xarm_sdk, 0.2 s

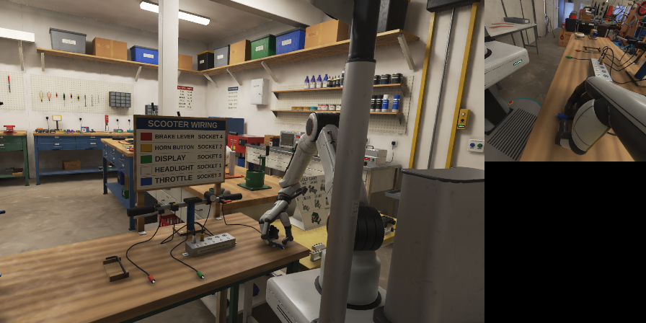R 460 -27 4, -46 -6 -88, -7 100 -3, 11, tips 24 44 155, 25 90 157, 9 62 105, -14 57 94, -30 56 85. Camera -478 556 522, 91 -38 -16, -38 -92 5
arm.set_servo_cartesian([460.1, -26.6, 4.0, -177.8, -27.8, -177.1])
arm.set_gripper_position(68)
arm.move_thumb(23.8, 43.6, 154.8)
arm.move_index(25.1, 90.1, 156.6)
arm.move_middle(8.8, 61.6, 105.3)
arm.move_ring(-14.0, 56.7, 94.0)
arm.move_little(-30.2, 55.8, 84.5)

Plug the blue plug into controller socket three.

arm.set_servo_cartesian([459.7, -26.9, -3.6, -177.7, -27.6, -177.1])
arm.set_gripper_position(70)
arm.move_thumb(24.1, 43.4, 154.9)
arm.move_index(24.6, 89.7, 156.5)
arm.move_middle(8.7, 62.0, 105.0)
arm.move_ring(-14.1, 56.9, 93.7)
arm.move_little(-29.8, 55.8, 84.5)
